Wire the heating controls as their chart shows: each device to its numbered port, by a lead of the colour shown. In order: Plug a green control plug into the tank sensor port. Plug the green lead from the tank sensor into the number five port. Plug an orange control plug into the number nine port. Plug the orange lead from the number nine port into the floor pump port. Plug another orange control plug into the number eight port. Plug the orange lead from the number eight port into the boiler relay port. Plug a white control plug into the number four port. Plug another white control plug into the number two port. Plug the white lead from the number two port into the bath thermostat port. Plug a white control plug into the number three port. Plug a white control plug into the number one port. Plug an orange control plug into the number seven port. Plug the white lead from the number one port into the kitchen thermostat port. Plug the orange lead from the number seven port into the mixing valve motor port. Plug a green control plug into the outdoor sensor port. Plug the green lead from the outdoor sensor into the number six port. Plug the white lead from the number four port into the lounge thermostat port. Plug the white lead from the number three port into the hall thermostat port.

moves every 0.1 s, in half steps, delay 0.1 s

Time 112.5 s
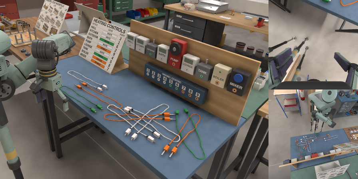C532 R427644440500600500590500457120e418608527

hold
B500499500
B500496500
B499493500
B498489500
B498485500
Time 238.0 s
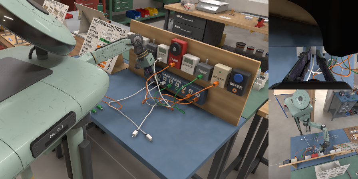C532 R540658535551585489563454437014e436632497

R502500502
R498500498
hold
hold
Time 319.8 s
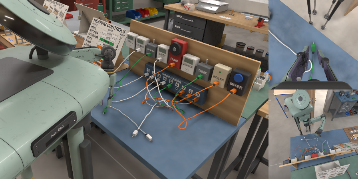C532 R475666482497597474401500514026e392618471

R498524498498498502500
R500522498
R502520500500500500500e498504500
R500516500
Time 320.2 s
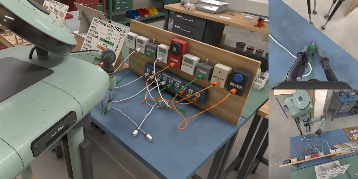C532 R475671482496596473401500514026e392621472

hold
R500502500
R500500500500500500474
hold
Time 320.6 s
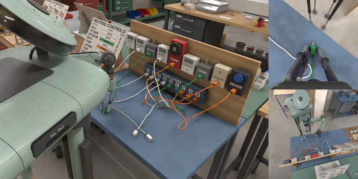C532 R475673482496596474401500514026e391621472

hold
hold
hold
hold
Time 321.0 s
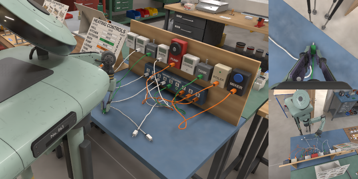C532 R475673482496596474401500514015e391621472

hold
hold
hold
hold
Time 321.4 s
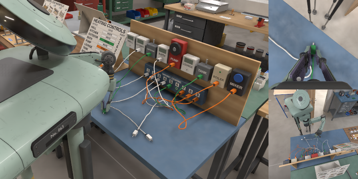C532 R475673482496596474401500514014e391621472

R502490500
R508474501500498500500
R516442502500492500500e514470502
R526418504500484498500e520452499
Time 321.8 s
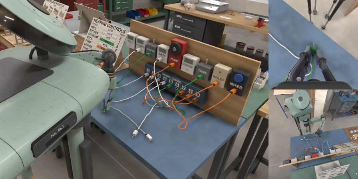C532 R476669482497596474401500513014e392620472

R546416500501464496500e523442495
R569422498501444494500e528454502
R586440494501432492500e532476515
R596452491501428492500e539496528
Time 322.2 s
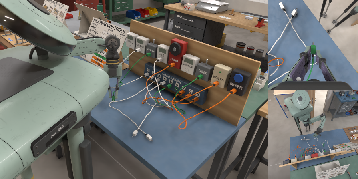C532 R488652482507597475402503482014e397610472

R600458490503428492500e545506537
R602460490505428493500e553510542
R600462492505428493500e561504541
R598464494505428493500e570496536
